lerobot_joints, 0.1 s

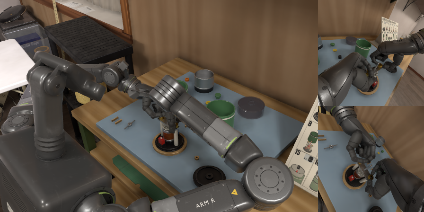R joints 112 33 -69 122 -102 90 -120, 437 -33 109, 0 0 -100, 88 48 0, 7, tips 19 32 106, 18 64 109, 6 45 70, -10 41 62, -22 41 56. L joints 101 56 -76 122 103 -38 59, 433 21 114, -34 -75 -58, -91 42 -1, 0, tips 20 -41 104, 19 -53 105, 7 -43 69, -10 -41 61, -22 -40 56. Torso joints 149. Base. Camera -84 -587 745, 52 62 -59, 74 -67 -6
{"right_j1.pos": 112.1, "right_j2.pos": 32.7, "right_j3.pos": -69.5, "right_j4.pos": 121.8, "right_j5.pos": -101.8, "right_j6.pos": 89.6, "right_j7.pos": -119.9, "right_grip.pos": 8, "right_thumb_x.pos": 18.7, "right_thumb_y.pos": 31.8, "right_thumb_z.pos": 105.9, "right_index_x.pos": 17.5, "right_index_y.pos": 63.7, "right_index_z.pos": 109.1, "right_middle_x.pos": 6.0, "right_middle_y.pos": 44.7, "right_middle_z.pos": 69.9, "right_ring_x.pos": -10.1, "right_ring_y.pos": 41.4, "right_ring_z.pos": 61.9, "right_little_x.pos": -21.8, "right_little_y.pos": 40.7, "right_little_z.pos": 55.8, "left_j1.pos": 100.7, "left_j2.pos": 55.6, "left_j3.pos": -76.2, "left_j4.pos": 122.2, "left_j5.pos": 102.7, "left_j6.pos": -38.2, "left_j7.pos": 59.0, "left_grip.pos": 0, "left_thumb_x.pos": 19.5, "left_thumb_y.pos": -41.1, "left_thumb_z.pos": 104.0, "left_index_x.pos": 19.4, "left_index_y.pos": -53.0, "left_index_z.pos": 104.8, "left_middle_x.pos": 6.7, "left_middle_y.pos": -43.4, "left_middle_z.pos": 68.7, "left_ring_x.pos": -10.1, "left_ring_y.pos": -40.7, "left_ring_z.pos": 61.3, "left_little_x.pos": -21.7, "left_little_y.pos": -39.8, "left_little_z.pos": 55.5, "t1.pos": 149.2, "forward.pos": 0.0, "left.pos": 0.0, "turn_left.pos": 0.0}

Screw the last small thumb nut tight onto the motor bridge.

{"right_j1.pos": 112.2, "right_j2.pos": 32.6, "right_j3.pos": -69.5, "right_j4.pos": 121.7, "right_j5.pos": -101.8, "right_j6.pos": 89.7, "right_j7.pos": -119.9, "right_grip.pos": 9, "right_thumb_x.pos": 11.7, "right_thumb_y.pos": 30.8, "right_thumb_z.pos": 105.9, "right_index_x.pos": 23.5, "right_index_y.pos": 64.7, "right_index_z.pos": 109.1, "right_middle_x.pos": 6.0, "right_middle_y.pos": 44.7, "right_middle_z.pos": 69.2, "right_ring_x.pos": -10.1, "right_ring_y.pos": 41.4, "right_ring_z.pos": 62.0, "right_little_x.pos": -21.1, "right_little_y.pos": 40.8, "right_little_z.pos": 55.0, "left_j1.pos": 100.3, "left_j2.pos": 55.6, "left_j3.pos": -76.6, "left_j4.pos": 122.5, "left_j5.pos": 102.3, "left_j6.pos": -38.0, "left_j7.pos": 59.0, "left_grip.pos": 0, "left_thumb_x.pos": 17.5, "left_thumb_y.pos": -40.2, "left_thumb_z.pos": 105.0, "left_index_x.pos": 19.3, "left_index_y.pos": -53.6, "left_index_z.pos": 106.8, "left_middle_x.pos": 6.6, "left_middle_y.pos": -43.6, "left_middle_z.pos": 68.4, "left_ring_x.pos": -10.1, "left_ring_y.pos": -40.7, "left_ring_z.pos": 61.4, "left_little_x.pos": -21.3, "left_little_y.pos": -39.9, "left_little_z.pos": 55.6, "t1.pos": 148.7, "forward.pos": 0.2, "left.pos": -0.1, "turn_left.pos": 0.0}
